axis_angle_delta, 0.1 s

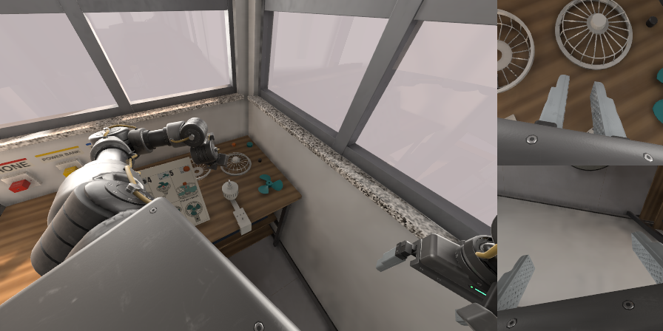R 356 -152 336, 0 0 -100, 0 100 0, 110. L 462 514 171, 52 31 -79, 46 -89 -4, 26. Base. Head 40 45. Camera 113 52 708, 55 45 -70, 64 -77 0

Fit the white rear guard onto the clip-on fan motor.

right position: 0.0 0.0 0.0
left position: 1.1 4.6 -1.7; rotation: -0.26 0.32 0.91 17.0
base: 0.0 0.0 0.0
